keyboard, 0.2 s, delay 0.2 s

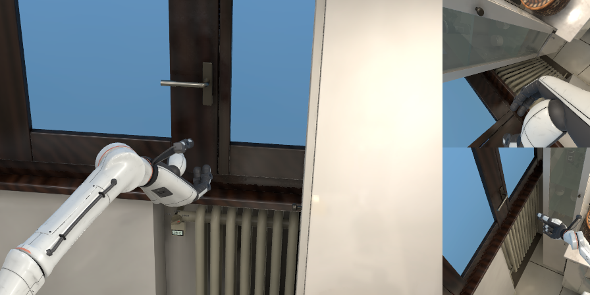R -54 790 1549, 27 -6 96, 41 91 -6, 52, tips 21 30 177, 34 103 178, 9 103 178, -14 57 94, -30 56 84. Camera 2315, 0 44 90, 100 -1 0

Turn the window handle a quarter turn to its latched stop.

> a20 r11 w29 i6 q4 j4
